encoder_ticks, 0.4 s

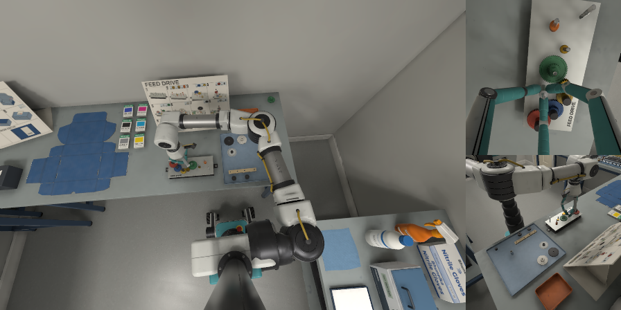R joints 96 -3 -95 78 -88 85 107, 455 202 860, 0 0 -100, -90 43 0, 9, tips 0 -11 199, 9 5 199, -10 6 199. Torso joints 291. Base. Camera 108 -9 1790, 36 -4 -93, -12 -99 0
3140,2019,963,2941,1046,3016,3261,9,0,-11,199,9,5,199,-10,6,199,291,0,0,2048

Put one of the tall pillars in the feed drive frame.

3132,2018,957,2938,1040,3008,3260,0,0,-4,197,-1,-1,196,1,0,195,291,0,0,2048
